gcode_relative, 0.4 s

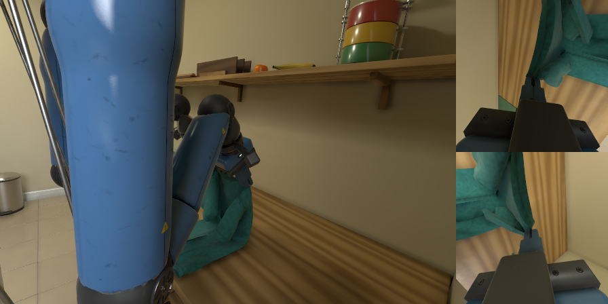R 417 -71 204, 58 5 -81, 82 -3 58, 3. L 422 85 203, 57 -9 -82, -82 3 -58, 5. Base. Camera 6 -446 397, 65 73 -21, 75 -65 8

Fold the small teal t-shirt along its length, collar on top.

T1 G91 G1 X-2.4 Y0.0 Z2.0 A0.2 B-0.5 C0.0 S5.8
T2 G91 G1 X-3.2 Y-0.1 Z2.8 A-0.1 B-0.1 C0.0 S6.1
